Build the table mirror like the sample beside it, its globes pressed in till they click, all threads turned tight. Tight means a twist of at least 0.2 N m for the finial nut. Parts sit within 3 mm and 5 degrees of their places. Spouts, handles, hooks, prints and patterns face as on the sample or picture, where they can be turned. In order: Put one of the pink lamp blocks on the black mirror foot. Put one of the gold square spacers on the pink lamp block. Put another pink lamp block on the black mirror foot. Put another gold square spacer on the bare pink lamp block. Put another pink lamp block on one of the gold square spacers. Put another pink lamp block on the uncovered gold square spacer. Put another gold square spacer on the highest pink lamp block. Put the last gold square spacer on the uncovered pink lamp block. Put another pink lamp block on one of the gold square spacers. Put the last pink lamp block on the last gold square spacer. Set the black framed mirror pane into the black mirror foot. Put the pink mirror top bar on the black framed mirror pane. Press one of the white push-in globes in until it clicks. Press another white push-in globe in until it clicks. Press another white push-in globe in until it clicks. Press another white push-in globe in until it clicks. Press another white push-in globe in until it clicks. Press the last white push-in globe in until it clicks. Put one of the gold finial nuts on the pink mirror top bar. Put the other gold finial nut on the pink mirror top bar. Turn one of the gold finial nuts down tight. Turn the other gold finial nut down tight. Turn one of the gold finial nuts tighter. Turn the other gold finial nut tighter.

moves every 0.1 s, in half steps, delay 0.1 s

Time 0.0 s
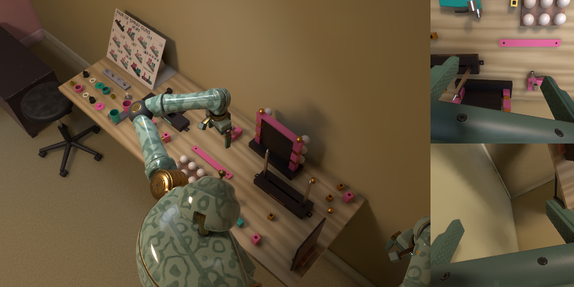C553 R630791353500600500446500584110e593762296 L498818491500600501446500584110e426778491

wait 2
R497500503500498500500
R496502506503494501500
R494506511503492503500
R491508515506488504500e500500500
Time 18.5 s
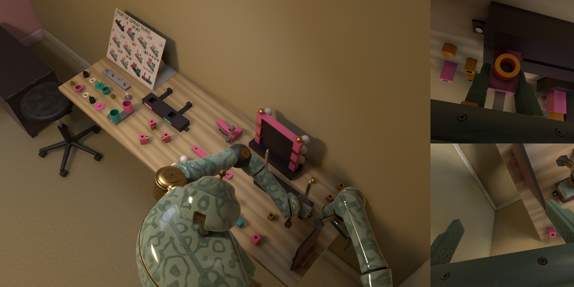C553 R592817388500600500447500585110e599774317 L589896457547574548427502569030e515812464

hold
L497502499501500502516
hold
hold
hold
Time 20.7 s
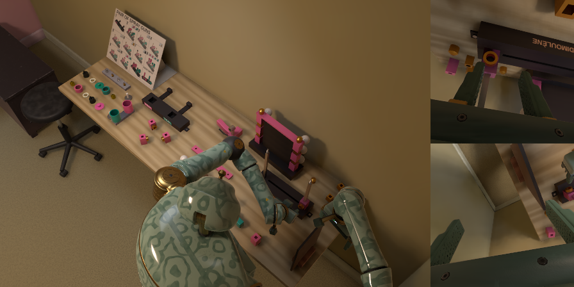C553 R591817390500600500446500584110e600774319 L571885446546575548426501568046e509809472

B507496549
R498498501 B508495559
B509494568
B510494574
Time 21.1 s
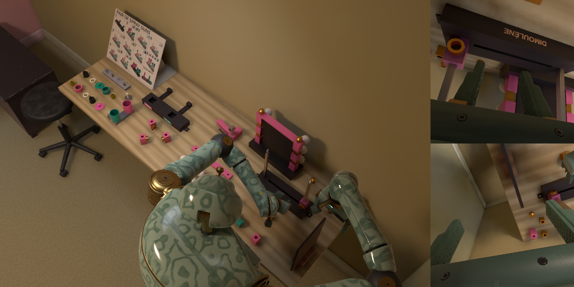C553 R590817405500600500435500576110e608774336 L562885458539575554418501557046e497809475

B510494578
B510494578
B510494577
B510494574
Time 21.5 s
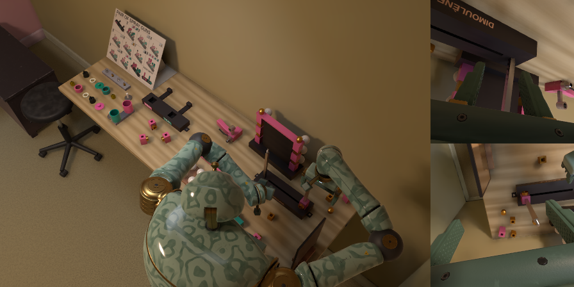C553 R582817429500600500420500559110e615774365 L544885474526575561407501538046e476809476

B509494568
B508495559
B507496549
B505497538
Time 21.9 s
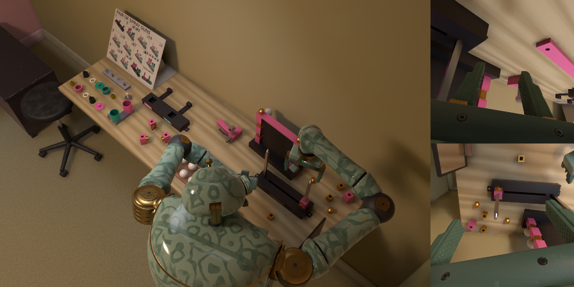C553 R571817448500600500409500542110e616774393 L524885485513575565402501518046e458809474

B503498526
B502499512
hold
hold
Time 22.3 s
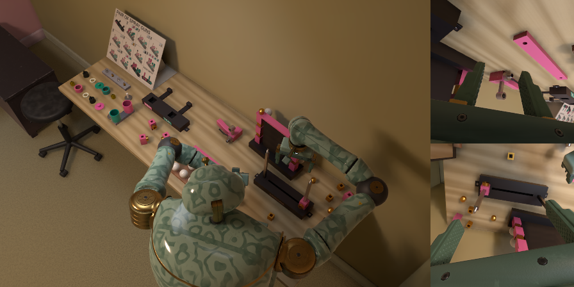C553 R565817456500600500406500535110e615774404 L516885489508575566401501510046e450809472

hold
hold
hold
R500502500e500492498 L500498500
R500508500e503488495
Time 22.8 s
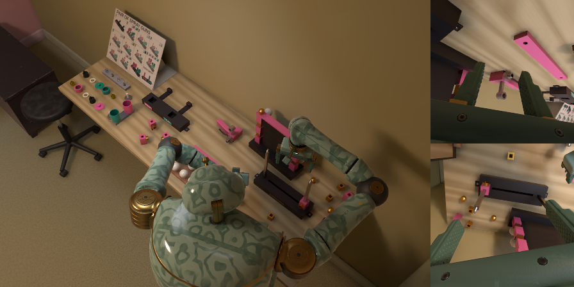C553 R566817456500600500406500535110e615774404 L516885489508575566401501510046e451809472

R500516500e501490496 Le496506507
R500524500e500496498 L500496500e496510509
R500530500e502504499 Le495514513
R500532500e502512500 Le496516516
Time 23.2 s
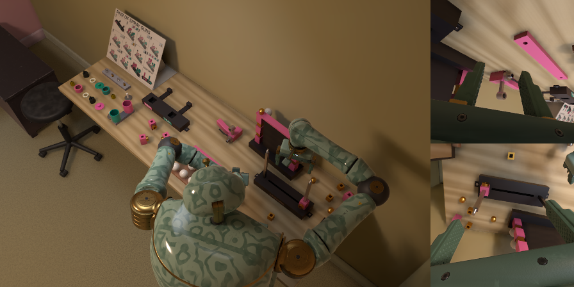C553 R566821456500600500406500535110e615773403 L516885489508575566401501511046e450811473

R500536500e502518500 Le496518516
R499540498e503522503 L500498498e496520516
R499540498e503524503 Le498520516
R500538500e503526503 Le498520516
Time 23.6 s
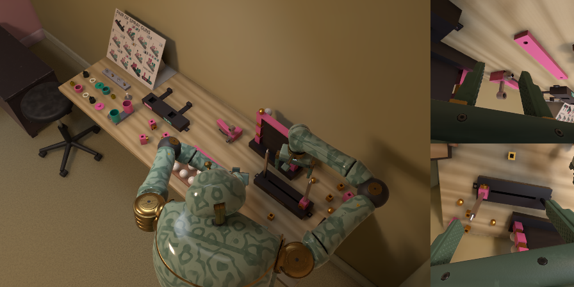C553 R566829456500600500406500535110e615776403 L516884489508575566401501511046e449814476

R500536500e503524503 Le498518516
R498534500e503522503 Le501516515
R499530498e501518502 L500500500e501514513
R499522498e502512500 Le502512511
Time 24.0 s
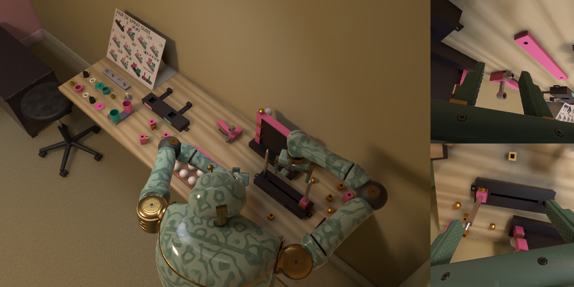C553 R566837456500600500406500535110e616781404 L516884489508575566401501511046e449818480

R500514498e500508502
R499508498e498498500
R499502498e499490496 L500500500
Re498498501
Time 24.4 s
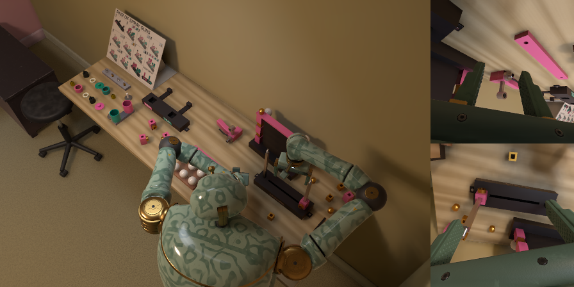C553 R566841456500600500406500535110e616783404 L516884489508575566401501511046e449820481

hold
hold
hold
R522504511504494499500 L477498511498498500500
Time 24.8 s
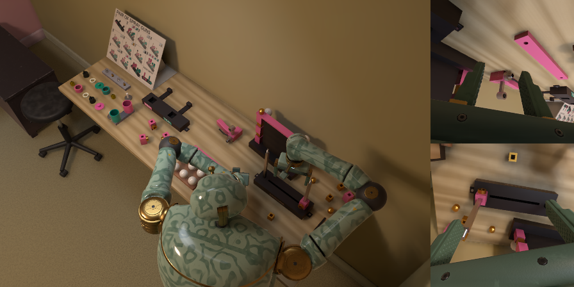C553 R566841456500600500406500535110e616783404 L516885489508575566401501511046e449820481

R545510527511488497500 L450496527496496499500
R569518539515484496500 L426496542494494501500
R584524543520482495480 L410496550492492500503
R595530541522480495500 L400496554492492500500
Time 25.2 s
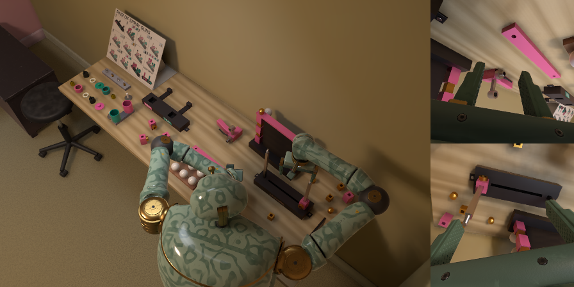C553 R574843461502600507404500528110e619787401 L507884494506576565400501508046e439819482

R595534540522478495479 L398496556492492500503e394480478
R596540536522476495500 L398496556491492502500
R597544534524476495482 L400496554492492500503
R595548531523478497500 L400498554492490500500
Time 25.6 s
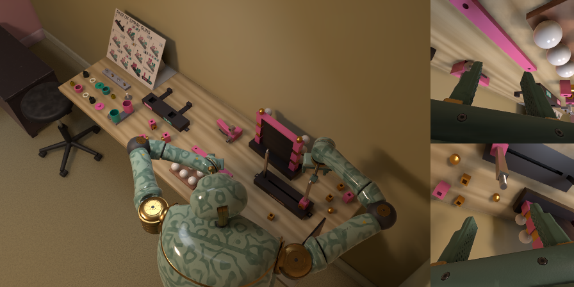C553 R593850469502598522401500512072e627798394 L486883506503580560400501503052e416816477

R591550530523478499489 L398498556492490500503
R588554527525478500500 L398498556492492500500
R588558527525478500500 L400498556492492500500
R583562524524478502500 L400498554492492500500e453488466
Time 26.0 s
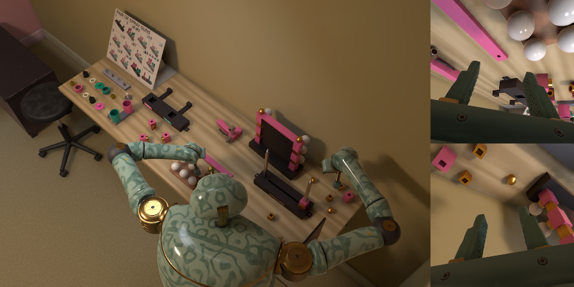C553 R613860476498593537400499496043e631810385 L465883518499583555400502496058e399814469

R577568523524476502500 L400500556492492500500e460486470
R568576518524478504500 L400502556492492500500
R554584515523478506500 L400504556492490498503
R536590513523478506500 L400504554490490498500
